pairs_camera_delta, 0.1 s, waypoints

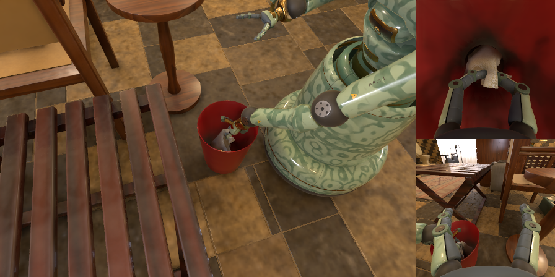R 118 -331 713, -88 45 -17, -48 -81 34, 83, tips 0 -50 96, 0 49 97. L 69 -18 913, -40 30 87, 37 -82 45, 1, tips 0 10 94, 0 -2 91. Camera 996, 1 -48 -88

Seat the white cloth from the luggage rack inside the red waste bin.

R: position x=+0 y=-1 z=+0 rotation rx=+0.0 ry=-0.1 rz=+0.0 | L: position x=+1 y=-1 z=-1 rotation rx=+0.0 ry=+0.0 rz=+0.1 grip=+4 thumb thumb_x=+0 thumb_y=+12 thumb_z=+2 index index_x=+0 index_y=-15 index_z=+4
